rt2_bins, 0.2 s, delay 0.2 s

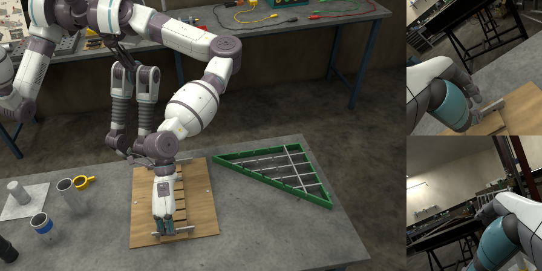R 659 30 488, 39 83 -41, 90 -24 38, 119, tips 21 -14 152, 30 130 154, 6 130 155. L 723 669 61, 6 4 -100, -87 -49 -7, 13, tips 21 -41 153, 34 -74 155, 8 -74 155. Base. Camera 1122 1021 890, -66 -32 -68, -37 93 -8

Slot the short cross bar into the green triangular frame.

0 128 128 128 128 128 128 0 128 128 128 128 128 128 128 128 128 128 128 128 128 128 128 228 128 128 128 128 128 128 128 128 128 128 128 128
